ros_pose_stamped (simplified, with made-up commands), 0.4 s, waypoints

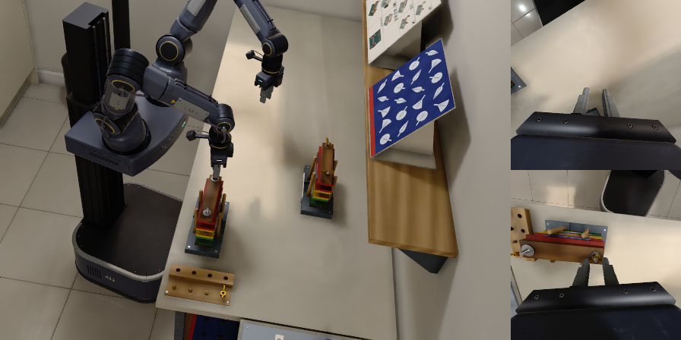R 411 -188 214, -1 1 -100, -43 90 1, 23. L 430 202 241, 0 0 -100, 26 96 0, 24. Base. Camera 822 -1353 1535, -16 67 -72, 92 36 13
right_pose: {position: {x: 0.4107, y: -0.1885, z: 0.2141}, orientation: {x: 0.223, y: -0.975, z: -0.004, w: 0.002}}
right_gripper: {position: 0.0233}
left_pose: {position: {x: 0.4297, y: 0.2021, z: 0.2413}, orientation: {x: 0.133, y: 0.991, z: 0.001, w: 0.000}}
left_gripper: {position: 0.0236}
base: {forward: 0.0000, left: 0.0000, turn_left: 0.000}

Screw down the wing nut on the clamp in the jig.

right_pose: {position: {x: 0.4108, y: -0.1889, z: 0.2142}, orientation: {x: 0.637, y: -0.771, z: -0.002, w: 0.000}}
right_gripper: {position: 0.0158}
left_pose: {position: {x: 0.4297, y: 0.2020, z: 0.2416}, orientation: {x: 0.133, y: 0.991, z: 0.002, w: 0.001}}
